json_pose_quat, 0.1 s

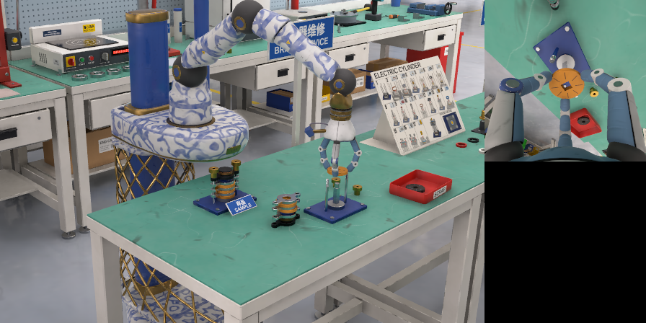R 602 96 134, 0 0 -100, -50 87 0, 53, tips 0 -32 146, 31 18 146, -31 18 146. Base. Camera 1769 -1375 848, -68 64 -35, 68 73 1
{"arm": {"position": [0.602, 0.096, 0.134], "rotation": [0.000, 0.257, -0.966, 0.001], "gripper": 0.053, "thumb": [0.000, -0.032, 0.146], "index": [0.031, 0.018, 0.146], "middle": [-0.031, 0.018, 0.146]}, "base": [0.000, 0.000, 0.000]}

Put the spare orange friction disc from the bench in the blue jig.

{"arm": {"position": [0.602, 0.096, 0.130], "rotation": [0.000, 0.258, -0.966, 0.002], "gripper": 0.038, "thumb": [0.000, -0.024, 0.144], "index": [0.019, 0.012, 0.143], "middle": [-0.019, 0.012, 0.143]}}
